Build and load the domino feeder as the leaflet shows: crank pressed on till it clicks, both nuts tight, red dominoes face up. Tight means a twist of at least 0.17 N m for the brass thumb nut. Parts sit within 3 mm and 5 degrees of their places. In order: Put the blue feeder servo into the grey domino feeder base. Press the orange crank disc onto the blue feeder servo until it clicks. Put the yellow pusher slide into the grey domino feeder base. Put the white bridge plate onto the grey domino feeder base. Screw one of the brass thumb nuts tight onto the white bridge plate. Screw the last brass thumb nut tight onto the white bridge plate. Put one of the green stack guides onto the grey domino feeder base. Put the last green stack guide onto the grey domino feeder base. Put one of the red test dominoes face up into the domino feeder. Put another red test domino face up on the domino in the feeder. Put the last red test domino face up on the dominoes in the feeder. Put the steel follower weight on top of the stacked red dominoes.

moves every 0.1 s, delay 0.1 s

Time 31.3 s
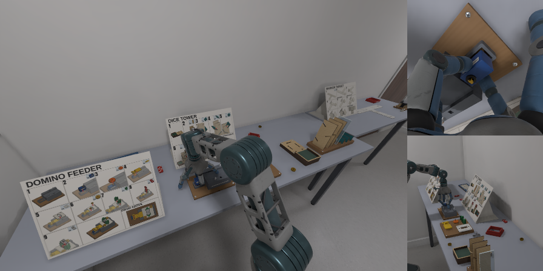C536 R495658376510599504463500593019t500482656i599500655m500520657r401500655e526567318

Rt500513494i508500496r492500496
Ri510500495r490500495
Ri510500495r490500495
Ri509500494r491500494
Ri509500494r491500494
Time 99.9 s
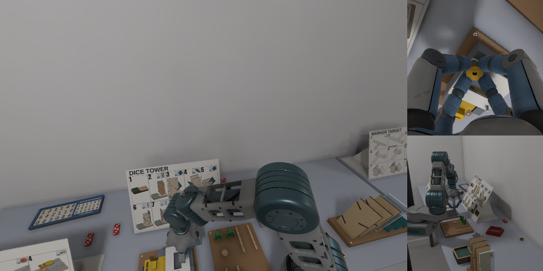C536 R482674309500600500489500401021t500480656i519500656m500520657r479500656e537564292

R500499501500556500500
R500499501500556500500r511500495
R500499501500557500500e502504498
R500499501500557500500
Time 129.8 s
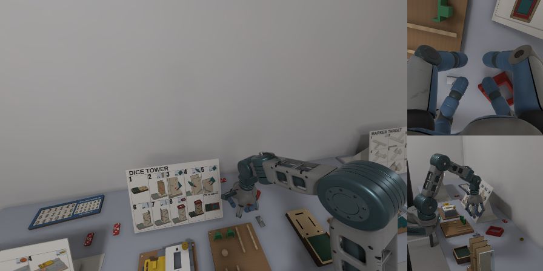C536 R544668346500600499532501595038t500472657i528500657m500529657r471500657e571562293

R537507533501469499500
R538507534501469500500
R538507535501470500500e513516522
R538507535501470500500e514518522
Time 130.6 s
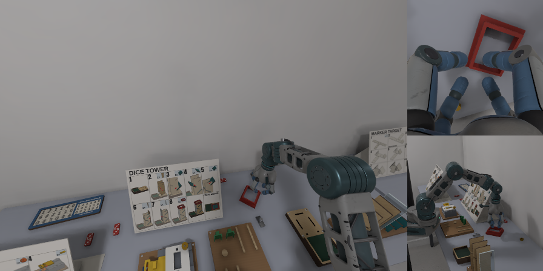C536 R577674376500600499445500584038t500472657i528500657m500529657r471500657e582575313

R536507545501477499500
R532507549501480499500
R527508551501486500500
R522511549501493500500
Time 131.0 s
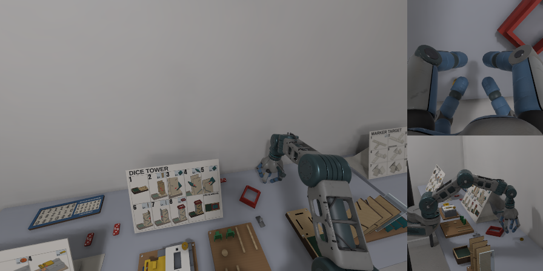C536 R593677395500600499421500561038t500472657i528500657m500529657r471500657e587588328

R514513537
R505516521
R501513509
R500507503
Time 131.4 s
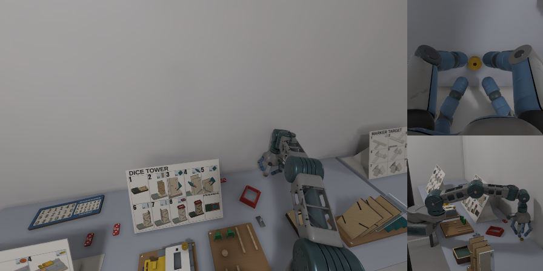C536 R600682410499600499417500556038t500472657i528500657m500529657r471500657e587604341

hold
hold
hold
hold
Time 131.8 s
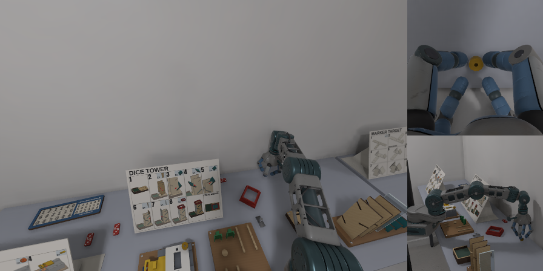C536 R600684411500600499417500556038t500472657i528500657m500529657r471500657e586605342

hold
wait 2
R499502501500502499500
R498504502500503499500
R497507502500502500500
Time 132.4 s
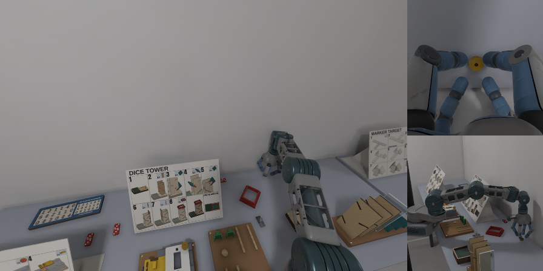C536 R599685411500600500418501557038t500472657i528500657m500529657r471500657e586605342

R499509500
R500511499
R500512500
R500509501
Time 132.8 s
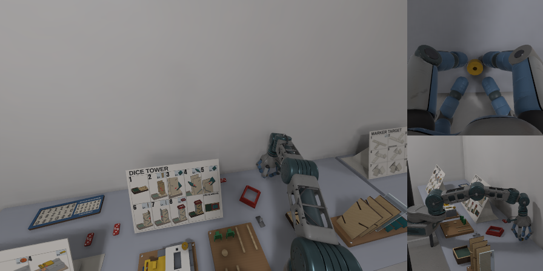C536 R599689412500600500419500558038t500472657i528500657m500529657r471500657e585607343

R500506500
hold
hold
hold
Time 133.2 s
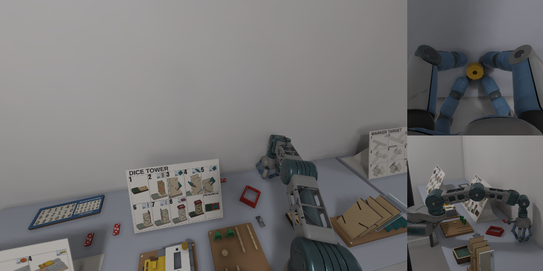C536 R599691412500600500419500558038t500472657i528500657m500529657r471500657e585608343

Rt500505500i495500500m500495500r505500500
R500499501t500511500i489500500m500489500r511500500
Rt500511500r512500500
Rt500501499i498500499m500498499r503500499
Rt500503498i494500497m500494497r506500497
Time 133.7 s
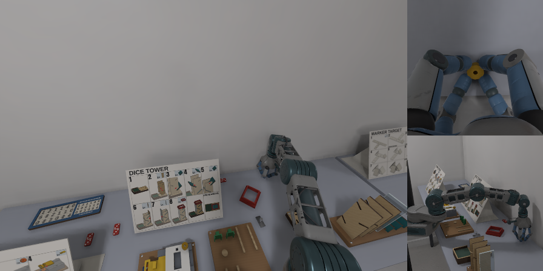C536 R599691412500600500419500558022t500480658i521500658m500521658r480500658e585609343

R500499499t500506496i489500494m500489494r511500494
R500490499t500508496i488500494m500488494r512500494e501495497
R499480497t500507497e502489493
R495475487501498500500i489500495m500489495
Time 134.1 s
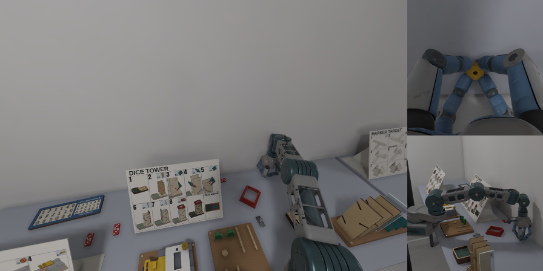C536 R599688411500600500419500558020t500481656i520500656m500520656r480500657e585608343

R491477474500496500500
R486482461500490500500
R480489453499483500500
R474493451499478501500
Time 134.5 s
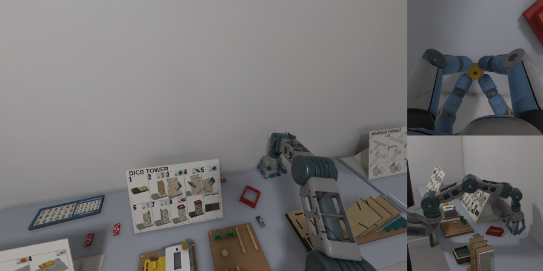C536 R594680399501600501413500549020t500481656i520500656m500520656r480500657e587594333

R469494454499476501500
R467494457499475500500
R466494460499473500500e489481470
R466494462499472501500e490483472
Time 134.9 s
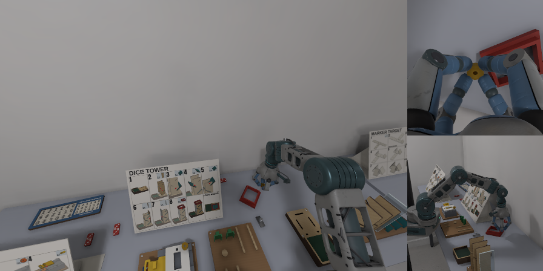C536 R581677380501600501401501515020t500481656i520500656m500520656r480500657e584580317

R466495463499471501500e490485473
R466495464499471500500
R466495465499470500500
R467495466499470500500
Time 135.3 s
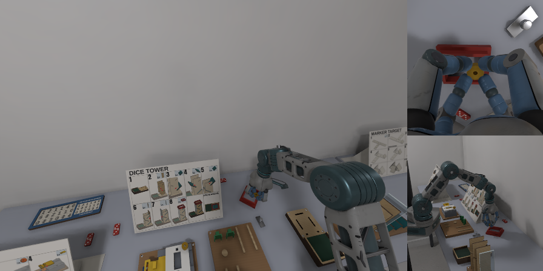C536 R566675364500600501404501472020t500481656i520500656m500520656r480500657e579573304

R467494467499470500500
R467494467499469500500
R466495467499469500500
R466495467499469500500
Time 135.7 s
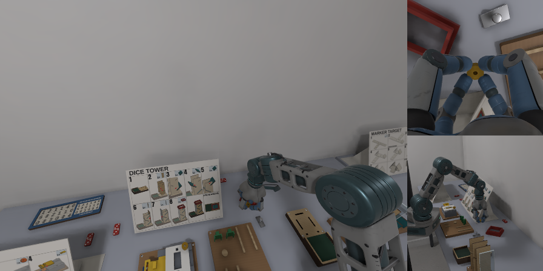C536 R552673349500600501427501432020t500481656i520500656m500520656r480500657e574567295

R467495468499469500500
R467495468499469500500
R466495468499470500500
R466494467499470500500
